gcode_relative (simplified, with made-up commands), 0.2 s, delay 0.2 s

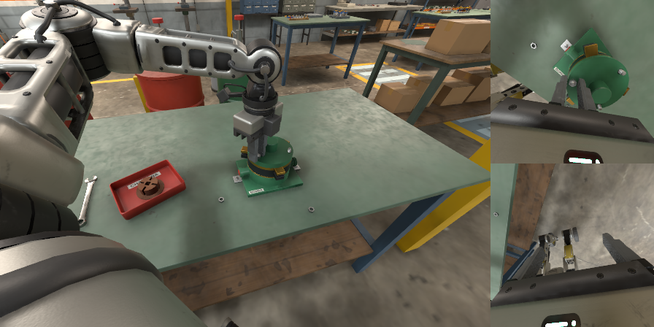R 341 -215 1067, 0 0 -100, 0 -100 0, 110. L 431 229 959, 0 0 -100, 99 -12 0, 20. Base. Head 34 43. Camera 109 46 1270, 61 41 -68, 56 -83 0

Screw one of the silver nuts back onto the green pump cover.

T2 G91 G1 X0.0 Y0.0 Z0.0 A0.0 B-0.1 C0.0 S0.3
